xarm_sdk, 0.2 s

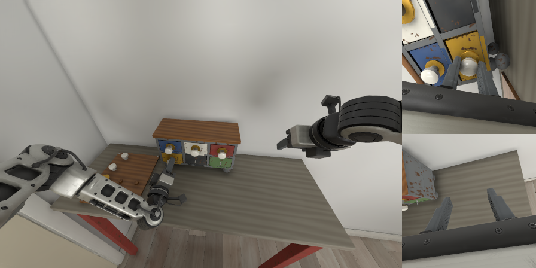R 471 -216 236, 56 2 -82, 5 -100 0, 62. L 476 199 78, 100 4 0, -2 49 -87, 28. Base. Camera 125 14 527, 78 12 -62, 16 -99 0
right.set_servo_cartesian([471.4, -215.9, 236.0, 179.8, -34.4, 2.7])
right.set_gripper_position(483)
left.set_servo_cartesian([475.6, 199.1, 77.5, -90.1, 29.7, -87.6])
left.set_gripper_position(219)
base.move(0.0, 0.0, 0.0)

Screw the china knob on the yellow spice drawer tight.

right.set_servo_cartesian([471.6, -215.9, 235.8, 179.8, -34.4, 2.7])
left.set_servo_cartesian([475.6, 199.1, 78.5, -90.1, 29.7, -87.6])
left.set_gripper_position(183)
